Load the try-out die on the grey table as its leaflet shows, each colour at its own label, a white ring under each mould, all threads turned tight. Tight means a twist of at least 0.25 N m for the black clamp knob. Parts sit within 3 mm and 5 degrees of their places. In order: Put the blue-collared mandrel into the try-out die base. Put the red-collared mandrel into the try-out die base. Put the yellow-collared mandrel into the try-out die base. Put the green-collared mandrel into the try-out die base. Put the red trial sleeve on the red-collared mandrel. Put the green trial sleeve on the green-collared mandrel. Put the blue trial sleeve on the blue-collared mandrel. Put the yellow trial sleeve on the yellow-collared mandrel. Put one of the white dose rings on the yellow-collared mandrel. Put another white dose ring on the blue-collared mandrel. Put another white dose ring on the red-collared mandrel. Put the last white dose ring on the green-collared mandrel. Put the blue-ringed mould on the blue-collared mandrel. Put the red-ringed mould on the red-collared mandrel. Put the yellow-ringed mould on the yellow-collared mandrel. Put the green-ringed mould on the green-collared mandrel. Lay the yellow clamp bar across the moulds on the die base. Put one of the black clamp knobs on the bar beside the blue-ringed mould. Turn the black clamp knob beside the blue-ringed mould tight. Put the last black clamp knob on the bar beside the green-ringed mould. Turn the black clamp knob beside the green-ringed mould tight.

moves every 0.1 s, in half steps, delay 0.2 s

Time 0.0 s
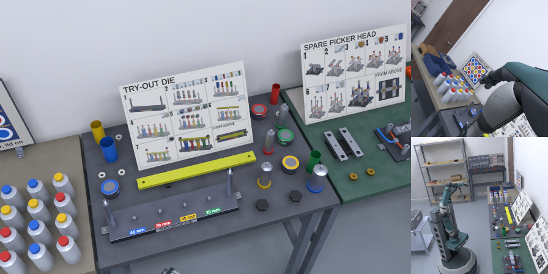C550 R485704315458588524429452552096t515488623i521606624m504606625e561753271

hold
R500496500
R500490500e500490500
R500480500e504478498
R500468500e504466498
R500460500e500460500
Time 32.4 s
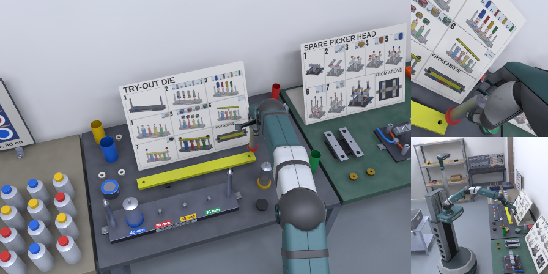C550 R532755466500600500494500600019t515530624i522565625m504564625e542683351

R405500453500484500500
R406500448499484502500
R408500445497484500500
R411500442499484502500
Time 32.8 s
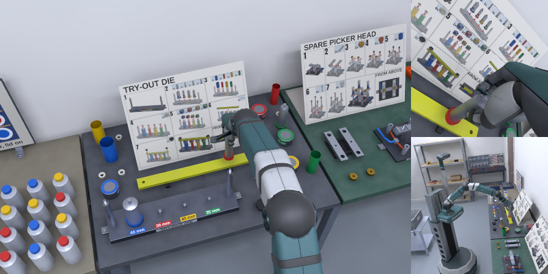C550 R511754456500600501482499598019t515530624i522565625m504564625e535675345

R413502439500484500500
R413500436500484500500
R415500433499484502500
R418500430499484502500
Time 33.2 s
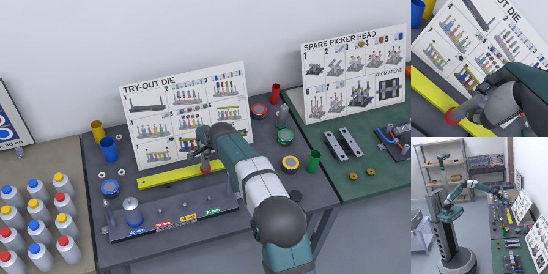C550 R492755443500600501470500595019t515530624i522565625m504564625e529669338

R422500428500484500500
R424500425498482499500
R428502423498482499500
R434502425499484502500t502512497i499490497m500496499
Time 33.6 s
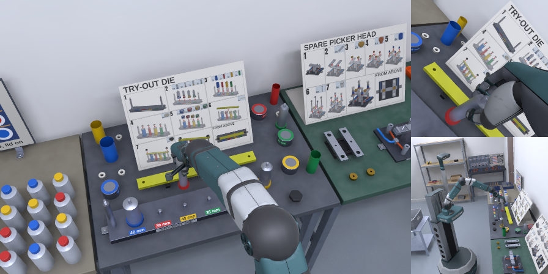C550 R475755428500600501458499591019t515530624i522565625m504564625e524664330

R448502436499488502500
R463502453499492502500
R475500473500494500500
R489500489
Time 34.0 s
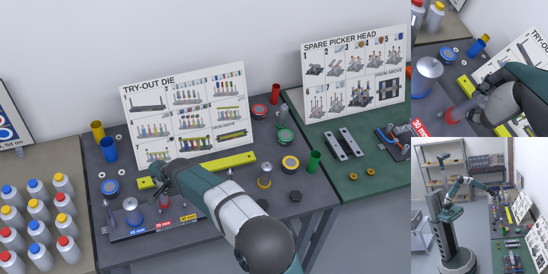C550 R462756412500600500448500585019t516530624i522564625m504564625e520661323

hold
hold
hold
R500506500502500501500
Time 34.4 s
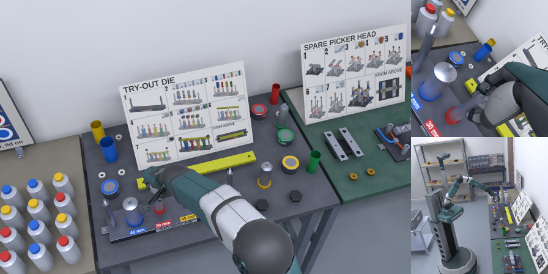C550 R459756408500600500446500584019t516530624i521564625m504564625e520660322

R500514500504498501500
R501520498
R501522498
R500520500
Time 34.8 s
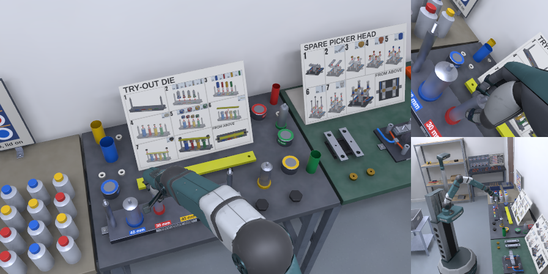C550 R459758409500600502445498584019t516530624i521564625m504564625e519660322

R502518501
R500510500
R500502500
hold
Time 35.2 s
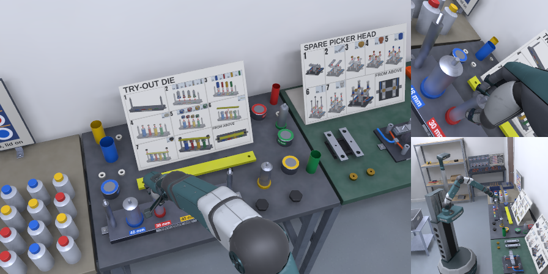C550 R459763408500600502445498583019t516530624i521564625m504564625e518662324

hold
R500502500t500506498i499495498m500499499
Rt499500500i500499500m500499500
Rt500498500i500502500m500502500
Rt500496500i500505500m500505500
Rt500495500i500506500m500507500
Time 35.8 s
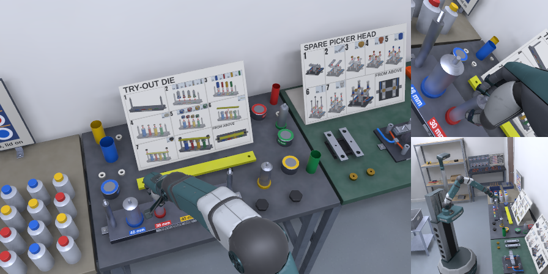C550 R459763408500600502445498583021t515528624i521565625m504564625e518662324

Rt500495500
Rt500498500i500502500
hold
R503490500
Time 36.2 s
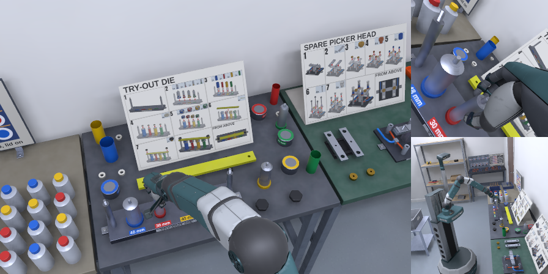C550 R459763408500600502445498583032t515523624i521571625m504570625e518662324

R503474500
R518456499500502500500t500493500i500507500m500507500
R543442501500508500500
R570446499500512500500
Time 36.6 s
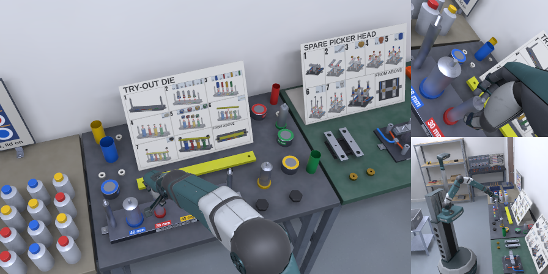C550 R460760408500600502445498584033t515523624i521571625m504571625e519661323

R595466496498516499500
R607482503498518499500
R610488516498520499500
R609492530498522499500
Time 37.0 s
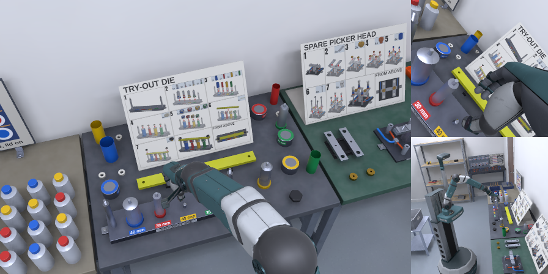C550 R476750408500600502454498589046t515516624i521578625m504578625e527655316

R606496543498522499500
R603498551498522499500
R601500557498522499500
R601500559500522500500
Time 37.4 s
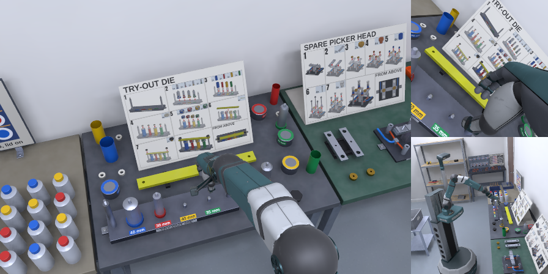C550 R499748416500600501469499595046t515516624i521578625m504578625e534653315

R602500558500520500500
R603500553500520500500
R607500549500520500500
R603508541500518500500
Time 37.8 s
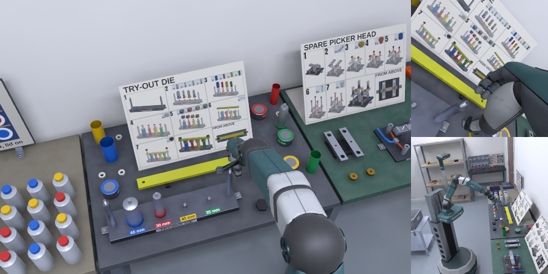C550 R520748428500600500485500599046t515516624i521578625m504578625e539655322

R597520536501516498500
R574530526501512498500
R543534514500508500500
R519528505
